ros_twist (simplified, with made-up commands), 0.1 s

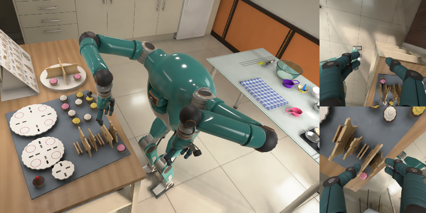R 449 -9 147, 0 0 -100, -80 -60 0, 55, tips 0 -37 145, 12 36 147, -12 36 146. L 340 377 221, 0 1 -100, 100 0 0, 59, tips 0 39 146, 12 -38 146, -12 -38 146. Base. Camera 789 691 981, -51 -52 -69, -79 59 13

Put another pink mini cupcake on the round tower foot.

right_twist: {linear: {x: -0.035, y: 0.228, z: -0.004}, angular: {x: 0.00, y: 0.00, z: 0.00}}
right_gripper: {position: 0.056}
right_thumb: {thumb_x: 0.000, thumb_y: 0.000, thumb_z: 0.000}
right_index: {index_x: 0.000, index_y: 0.000, index_z: 0.000}
right_middle: {middle_x: 0.000, middle_y: 0.000, middle_z: 0.000}
left_twist: {linear: {x: 0.000, y: 0.000, z: 0.000}, angular: {x: 0.00, y: 0.00, z: 0.00}}
left_gripper: {position: 0.060}
left_thumb: {thumb_x: 0.000, thumb_y: 0.000, thumb_z: 0.000}
left_index: {index_x: 0.000, index_y: 0.000, index_z: 0.000}
left_middle: {middle_x: 0.000, middle_y: 0.000, middle_z: 0.000}
cmd_vel: {linear: {x: 0.000, y: 0.000}, angular: {z: 0.00}}
